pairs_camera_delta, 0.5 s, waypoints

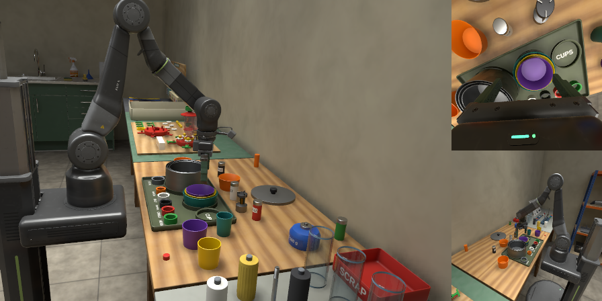R -73 75 1210, -6 96 28, -2 28 -96, 109. Base. Camera 533, 6 -96 -28

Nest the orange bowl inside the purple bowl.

position x=+58 y=-19 z=+92 rotation rx=+0.2 ry=-8.0 rz=-2.2 grip=-7 | base forward=+0 left=+0 turn_left=+0.0
